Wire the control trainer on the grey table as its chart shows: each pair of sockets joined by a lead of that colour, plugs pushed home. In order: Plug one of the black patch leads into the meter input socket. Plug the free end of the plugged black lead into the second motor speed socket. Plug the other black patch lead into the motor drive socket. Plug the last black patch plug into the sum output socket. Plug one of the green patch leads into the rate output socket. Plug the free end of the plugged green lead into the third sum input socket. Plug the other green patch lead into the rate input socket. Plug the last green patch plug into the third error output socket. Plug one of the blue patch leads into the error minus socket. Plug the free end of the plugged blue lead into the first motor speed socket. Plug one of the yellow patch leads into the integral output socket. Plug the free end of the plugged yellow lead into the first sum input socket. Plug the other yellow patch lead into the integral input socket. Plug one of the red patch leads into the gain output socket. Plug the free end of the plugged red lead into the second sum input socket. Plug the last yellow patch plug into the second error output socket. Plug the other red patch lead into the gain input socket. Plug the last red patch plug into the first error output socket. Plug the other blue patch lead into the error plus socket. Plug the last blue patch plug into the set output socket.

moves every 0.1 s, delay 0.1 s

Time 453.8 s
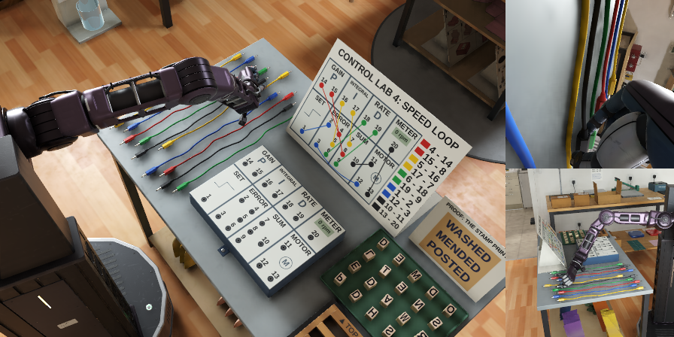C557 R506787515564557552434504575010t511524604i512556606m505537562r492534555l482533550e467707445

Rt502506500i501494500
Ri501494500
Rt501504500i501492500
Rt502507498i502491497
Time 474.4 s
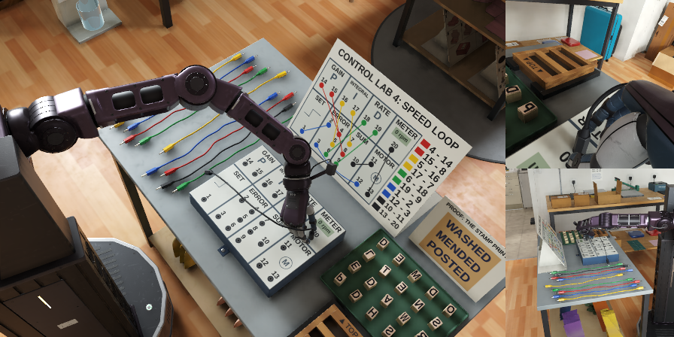C557 R533771385541587473454494412014t512521604i513559605m505537563r492534555l482532550e467712445

R482472512504499499500e490463516
R471463520506500499500i500499500e483449522
R460466530508502500500i500499500
R453475539508504502500
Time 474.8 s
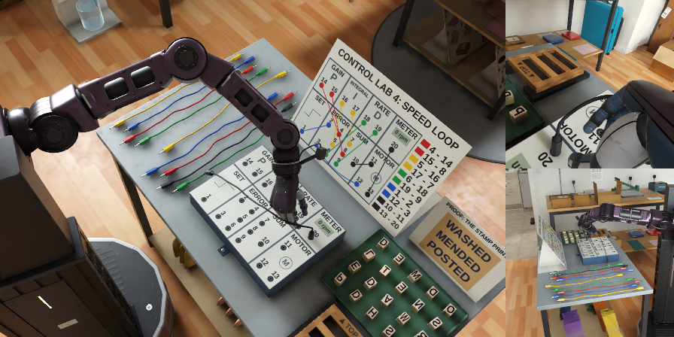C557 R525759391543588479454501411013t512522604i513558605m505537563r492534555l482532550e463697451

R449486545509506504500
R448493546509507505500
R447497547509508505500
R447498546509508506500
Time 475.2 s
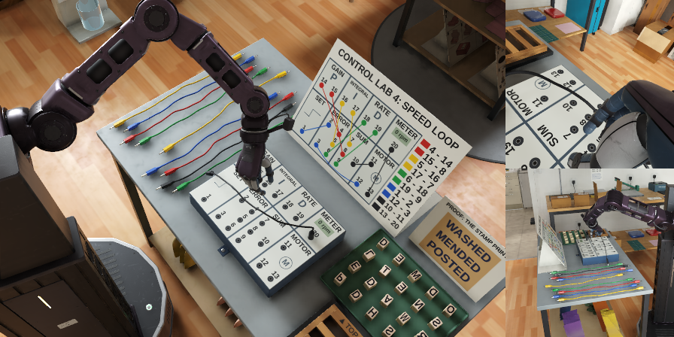C557 R502754412537592488446510416013t512522604i513558605m505537563r492534555l482532550e447675463

R446500547509509506500e468479515
R446501546508509507500
R447505546505508507500
R449510545503508508500
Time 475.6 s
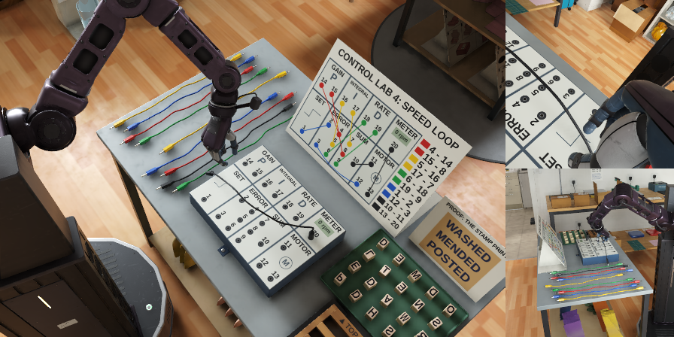C557 R483754430530595493438514423013t512522604i513558605m505537563r492534555l482532550e436668468

R455518540500507508500
R464525533497506508500
R476525523495504508500
R487521513495502506500
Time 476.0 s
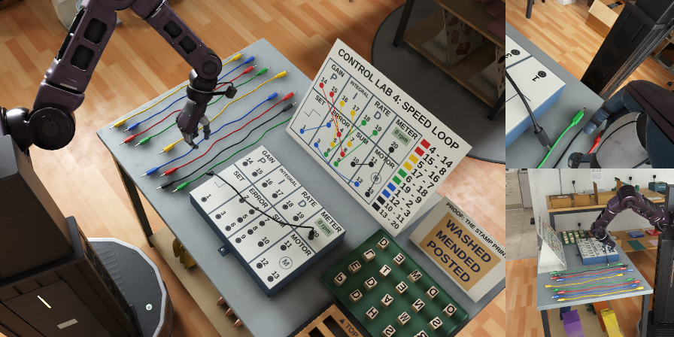C557 R466762445519598489430506428013t512522604i513558605m505537563r492534555l482532550e428669475

R495512505
R498505501500501502500
R499500499
hold
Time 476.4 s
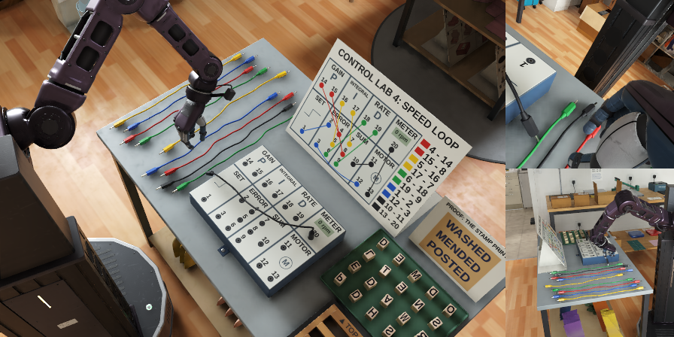C557 R464767448514598486429500429013t512522604i513558605m505537563r492534555l482532550e429674478

hold
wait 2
R500500499
hold
R500500499
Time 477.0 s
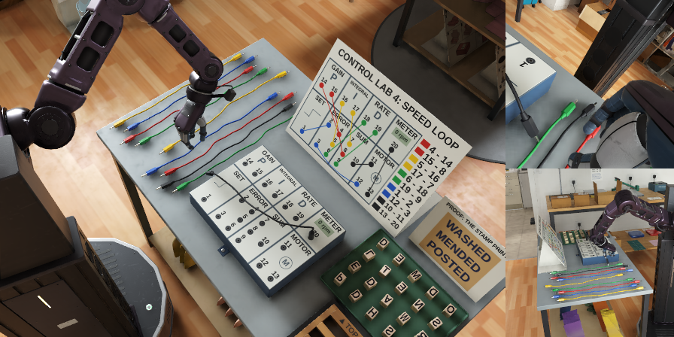C557 R464767447514598486429500429013t512522604i513558605m505537563r492534555l482532550e430674477

hold
hold
R503502494502501500500
R507505487505503501500
R513510477508506505500
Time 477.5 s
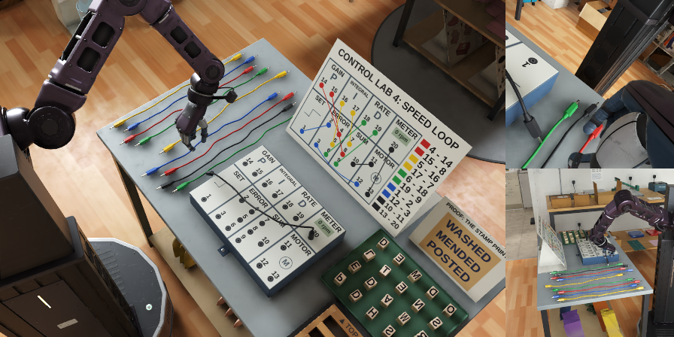C557 R465767446514598488428501430013t512522604i513558605m505537563r492534555l482532550e431674477

R518515471511509509500
R517520472508509513500
R513523478504508515500
R507522488500505512500
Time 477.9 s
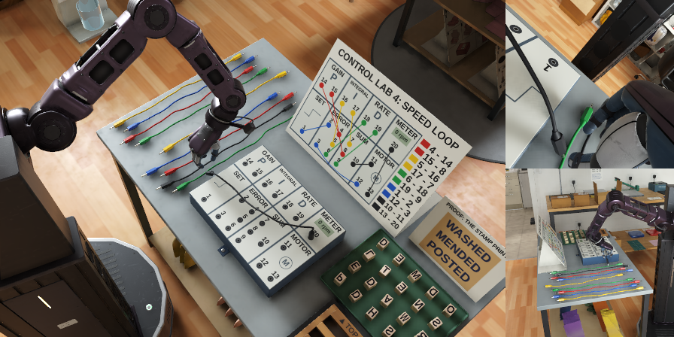C557 R471774435498600499421498439013t512522604i513558605m505537563r492534555l482532550e447678466

R503518496498503508500
R500512500498501504500
R499507500
hold
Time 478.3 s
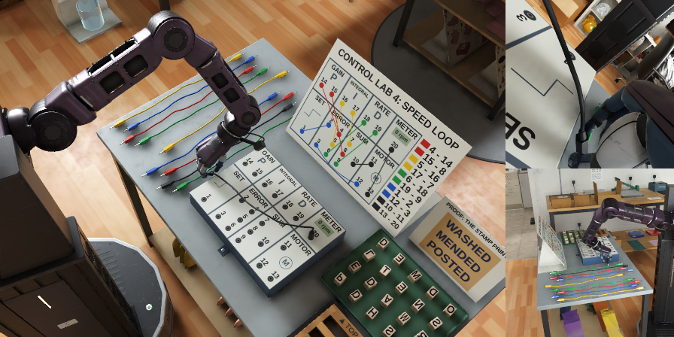C557 R472781433487599498419488443013t512522604i513558605m505537563r492534555l482532550e455688461

R499501500500500500500
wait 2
R499499500
hold
R498498501
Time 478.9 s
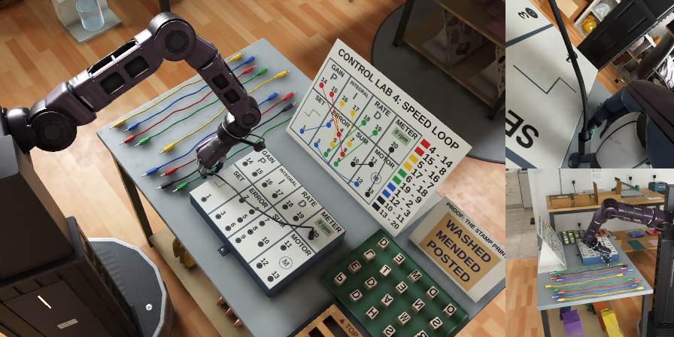C557 R472782433487599497419488442013t512522604i513558605m505537563r492534555l482532550e456689461

Rt500505500i500495500
R498499501
Rt500505500i500495500
Rt500504500i500495500
